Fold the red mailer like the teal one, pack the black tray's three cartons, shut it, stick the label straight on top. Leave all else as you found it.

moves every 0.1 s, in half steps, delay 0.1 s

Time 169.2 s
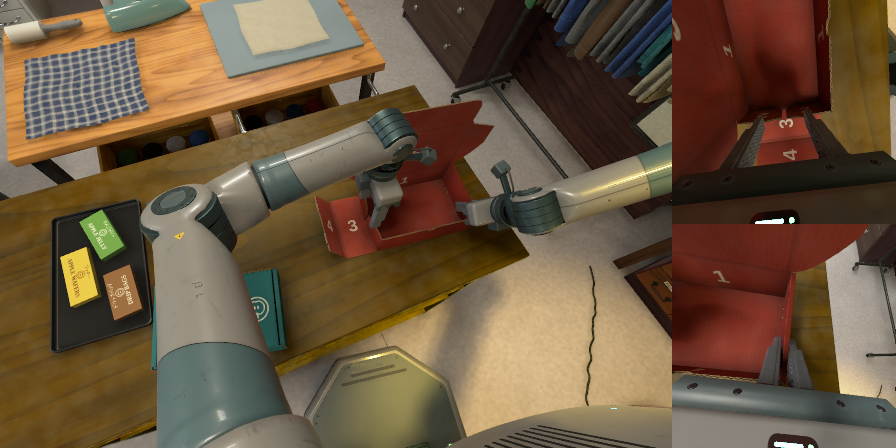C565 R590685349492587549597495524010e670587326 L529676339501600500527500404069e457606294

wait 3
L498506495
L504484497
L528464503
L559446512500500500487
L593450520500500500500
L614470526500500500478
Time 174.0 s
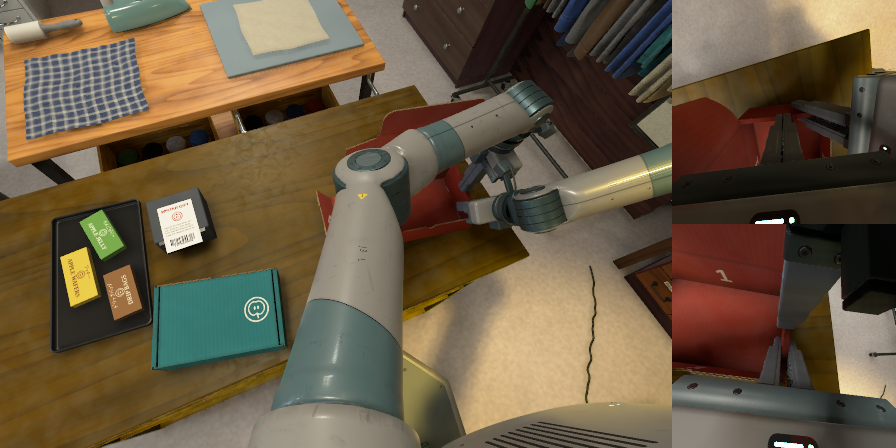C565 R591686350491587549597497524009e672587325 L588674356500600500527500404000e518600307

L498526495
L498534495
R500502500501500494517 L498542495
hold
hold
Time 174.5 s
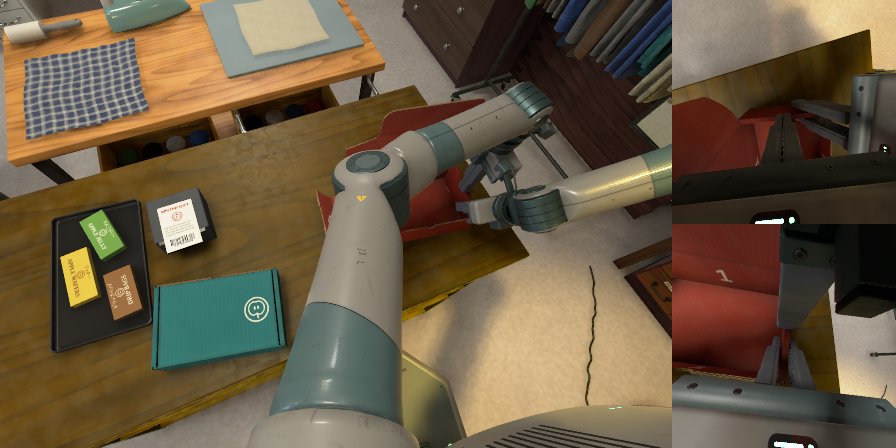C565 R591686350491587549597497524026e671587325 L589674356501600501527501404000e519600306

hold
hold
hold
R500498500 L493538492
L493528492
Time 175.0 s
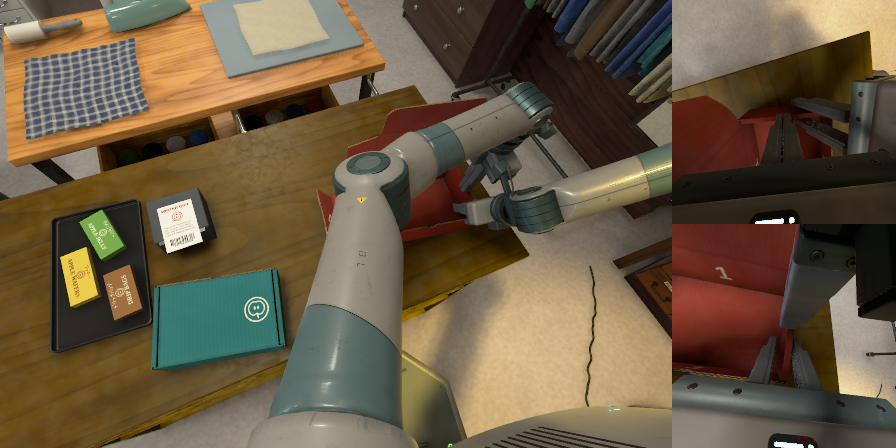C565 R591686350493587549597495524026e670587325 L589674356502600501527501404000e519601306

L493520492
L495518493
hold
hold
hold
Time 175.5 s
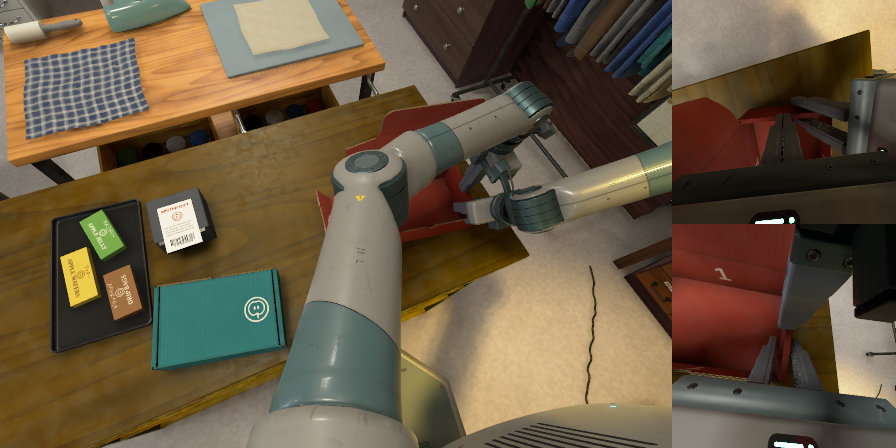C565 R591686350493587549597495524026e670587325 L589674356501600501527500404000e518601306

hold
hold
R497500496
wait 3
L495530493
L495542493
L495550493
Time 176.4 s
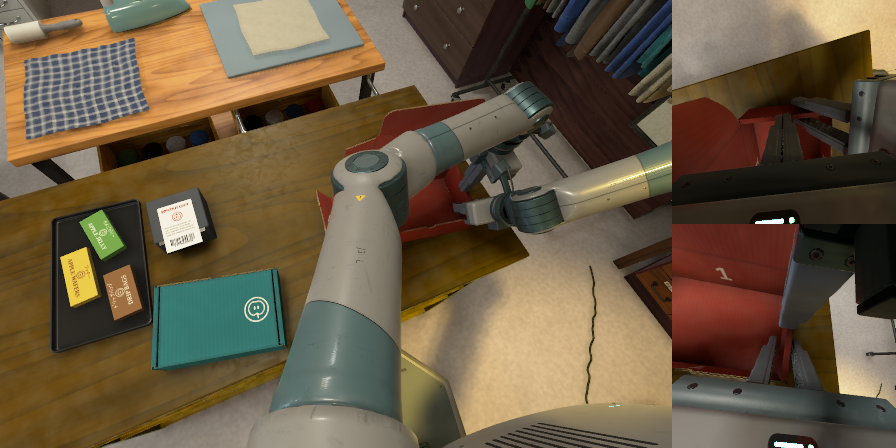C565 R591686350493587549597495524026e670588326 L589674356501600501527501404000e518601306

L495554493
L495556493
L495554493
L492538494
L490522493
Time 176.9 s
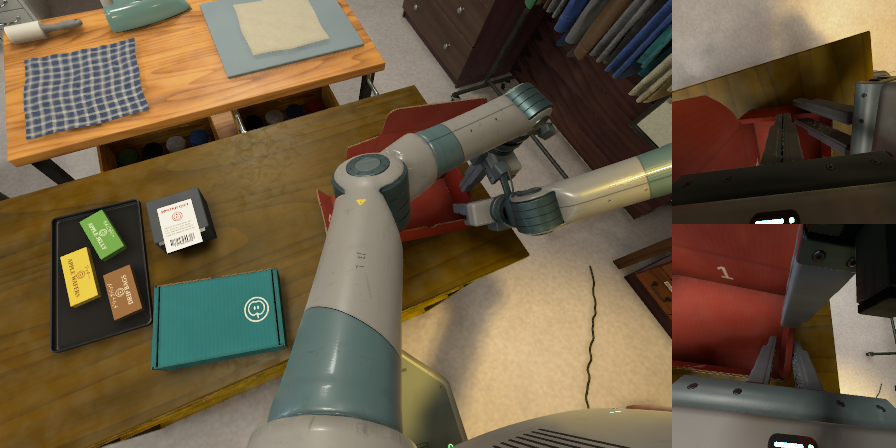C565 R591686349493587549597495524026e670588326 L589674356502600502527501404000e519601306

L490518493
hold
L495518493
hold
hold
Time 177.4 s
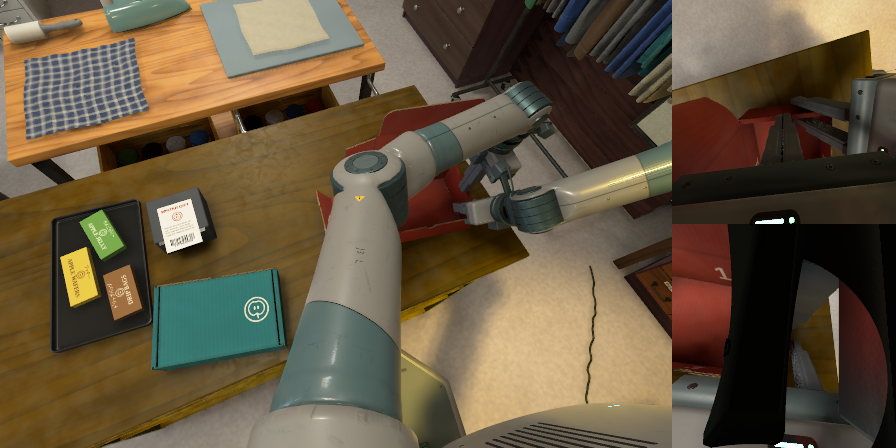C565 R591686350493587549597495524026e670588326 L589674356502600501527500404000e518601306

hold
L495504493
L492488494
L469464486e466488510
L447446480e436482515
L447448480
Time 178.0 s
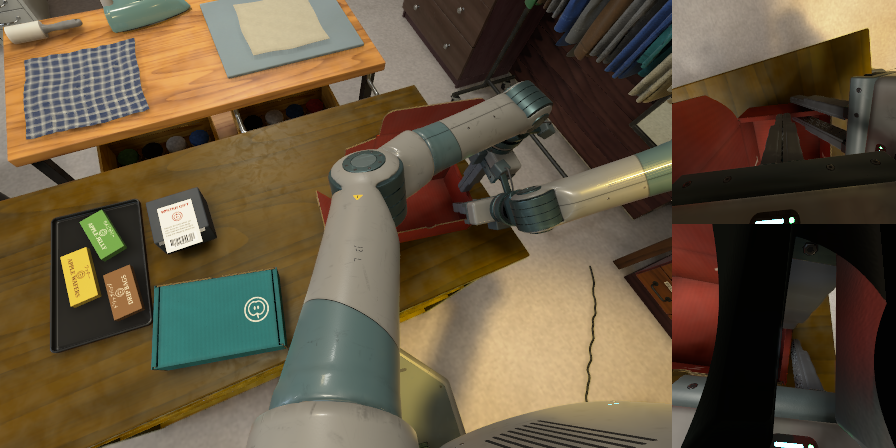C565 R591687350493587549597495524026e670588326 L588673355501600500527500404000e516601307

hold
hold
hold
hold
hold
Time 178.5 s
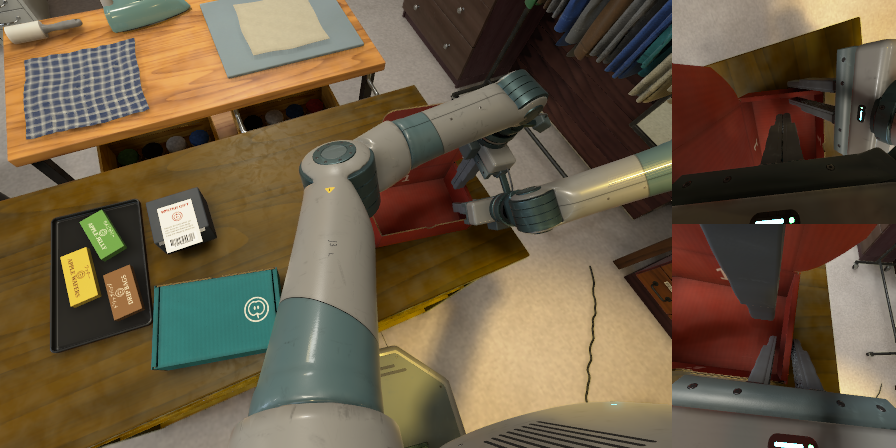C565 R591686350493587549597495524026e670587325 L581667353501600500527500404000e508599308

L478498491500488500500
L459498484500478500500
L444498478500470500500
R498496499 L437496475500466500500
R496486503491502495500 L423494470500456500500
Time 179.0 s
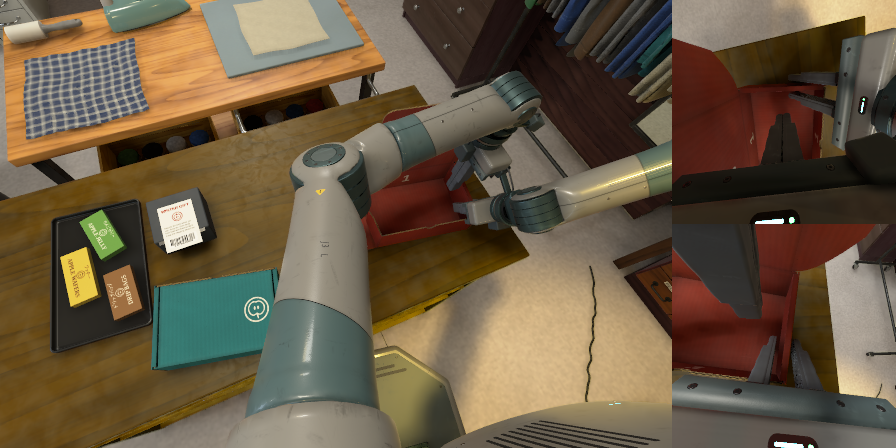C565 R591686350493587549597495524026e670587326 L577667352501600500536500407000e503601308

R496476507479502492500 L404494463499444502500
R492466512471502487500 L389496457497436501500
R492462512466502487500 L380496457497432501500
R492458512464502486500 L379496459498432499500
R492458512464504486500 L378498463500432500518
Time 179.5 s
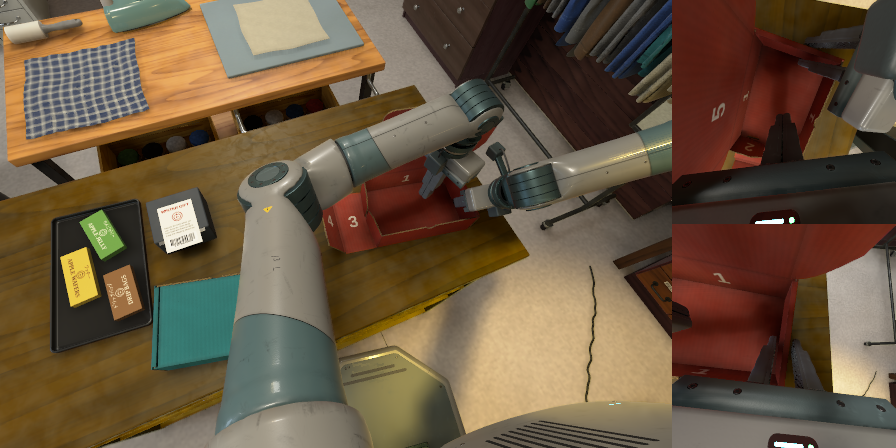C565 R590682352499594535597492524026e666578331 L556666344500600500571500429000e480608301

R492458512464504486500 L379500468499432502500e397518455
R492460512464502486500 L378500472499432502531e394496462
R492460512463502488500 L378502476497432501500e395488460
R493462510465502489500 L374506479497430501518e398496453
R493470505 L376510480498430499500e407506444
